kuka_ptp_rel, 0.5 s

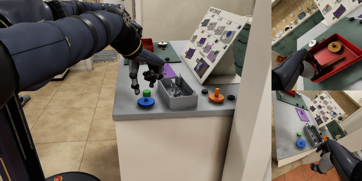R joints 99 54 -95 127 77 -56 32, 452 -106 1006, 0 0 -100, 69 72 0, 27, tips 15 17 124, 15 75 125, 6 43 74, -10 41 66, -21 39 59. L joints 106 95 -114 52 126 -59 -48, 382 749 930, 0 -11 -99, -100 -5 0, 1, tips 15 -35 124, 16 -57 125, 7 -45 62, -10 -43 56, -22 -42 51. Torso joints 673. Base. Camera 470 -685 1286, -7 89 -45, 100 6 -4

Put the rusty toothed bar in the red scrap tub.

R: PTP_REL {A1 0.01, A2 -0.18, A3 0.00, A4 -0.10, A5 -0.01, A6 -0.05, A7 0.07}
R: GRIP(26.6)
L: PTP_REL {A1 -0.41, A2 -0.40, A3 -0.95, A4 -0.72, A5 1.50, A6 0.51, A7 -0.98}
L: GRIP(0.0)
L: SET_thumb({thumb_x -4.0, thumb_y 27.7, thumb_z 14.7})
L: SET_index({index_x -6.3, index_y -28.3, index_z 17.2})
